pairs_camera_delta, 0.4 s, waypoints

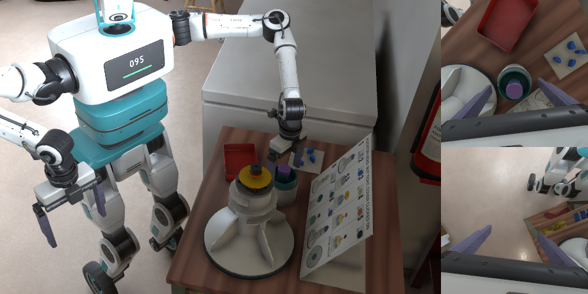R -354 195 1138, -2 75 66, 71 -45 54, 128. L 207 87 1506, -2 76 65, 71 -45 54, 128. Base. Camera 1881, 2 -75 -66

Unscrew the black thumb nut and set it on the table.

L: position x=-1 y=-65 z=-62 rotation rx=+0.0 ry=+2.5 rz=+2.2 grip=-59 | base forward=+0 left=+0 turn_left=+0.0
